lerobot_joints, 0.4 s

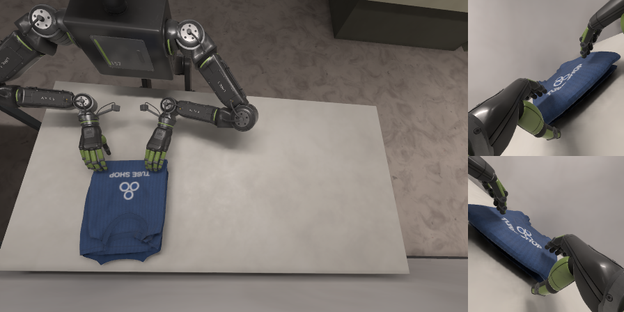R joints 63 52 -109 139 -26 -77 98, 404 -107 869, 55 15 -82, 80 21 57, 83, tips 15 -3 124, 21 96 126, 4 96 126, -13 97 122, -28 96 106. L joints 68 42 -115 139 -23 -88 100, 393 80 869, 54 -13 -83, -80 21 -56, 84, tips 15 3 124, 21 -96 126, 4 -96 125, -12 -97 122, -28 -97 106. Torso joints 385. Base. Camera 644 323 1740, -31 9 -95, -3 99 10
{"right_j1.pos": 62.7, "right_j2.pos": 52.0, "right_j3.pos": -108.5, "right_j4.pos": 139.1, "right_j5.pos": -25.6, "right_j6.pos": -76.6, "right_j7.pos": 97.9, "right_grip.pos": 87, "right_thumb_x.pos": 14.5, "right_thumb_y.pos": -2.5, "right_thumb_z.pos": 124.4, "right_index_x.pos": 21.3, "right_index_y.pos": 96.0, "right_index_z.pos": 125.7, "right_middle_x.pos": 3.8, "right_middle_y.pos": 95.8, "right_middle_z.pos": 125.7, "right_ring_x.pos": -12.8, "right_ring_y.pos": 96.5, "right_ring_z.pos": 121.7, "right_little_x.pos": -27.7, "right_little_y.pos": 96.0, "right_little_z.pos": 106.2, "left_j1.pos": 68.1, "left_j2.pos": 42.4, "left_j3.pos": -115.2, "left_j4.pos": 139.4, "left_j5.pos": -22.7, "left_j6.pos": -87.6, "left_j7.pos": 100.4, "left_grip.pos": 87, "left_thumb_x.pos": 14.6, "left_thumb_y.pos": 2.9, "left_thumb_z.pos": 124.3, "left_index_x.pos": 21.0, "left_index_y.pos": -95.8, "left_index_z.pos": 125.5, "left_middle_x.pos": 4.2, "left_middle_y.pos": -96.2, "left_middle_z.pos": 125.2, "left_ring_x.pos": -12.4, "left_ring_y.pos": -96.9, "left_ring_z.pos": 121.9, "left_little_x.pos": -27.7, "left_little_y.pos": -97.4, "left_little_z.pos": 105.9, "t1.pos": 385.2, "forward.pos": 0.0, "left.pos": 0.0, "turn_left.pos": 0.0}

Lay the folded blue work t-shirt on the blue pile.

{"right_j1.pos": 71.3, "right_j2.pos": 51.1, "right_j3.pos": -103.8, "right_j4.pos": 140.4, "right_j5.pos": -1.8, "right_j6.pos": -75.6, "right_j7.pos": 91.7, "right_grip.pos": 86, "right_thumb_x.pos": 14.6, "right_thumb_y.pos": -2.4, "right_thumb_z.pos": 124.4, "right_index_x.pos": 21.3, "right_index_y.pos": 96.2, "right_index_z.pos": 125.6, "right_middle_x.pos": 3.9, "right_middle_y.pos": 95.9, "right_middle_z.pos": 125.7, "right_ring_x.pos": -12.8, "right_ring_y.pos": 96.7, "right_ring_z.pos": 121.7, "right_little_x.pos": -27.7, "right_little_y.pos": 94.8, "right_little_z.pos": 106.8, "left_j1.pos": 76.0, "left_j2.pos": 42.3, "left_j3.pos": -109.1, "left_j4.pos": 140.8, "left_j5.pos": 0.0, "left_j6.pos": -84.6, "left_j7.pos": 96.8, "left_grip.pos": 87, "left_thumb_x.pos": 14.7, "left_thumb_y.pos": 2.8, "left_thumb_z.pos": 124.4, "left_index_x.pos": 21.0, "left_index_y.pos": -96.0, "left_index_z.pos": 125.5, "left_middle_x.pos": 4.3, "left_middle_y.pos": -96.4, "left_middle_z.pos": 125.2, "left_ring_x.pos": -12.4, "left_ring_y.pos": -97.1, "left_ring_z.pos": 121.8, "left_little_x.pos": -27.6, "left_little_y.pos": -97.8, "left_little_z.pos": 106.0, "t1.pos": 384.8, "forward.pos": 0.0, "left.pos": 0.0, "turn_left.pos": 0.0}
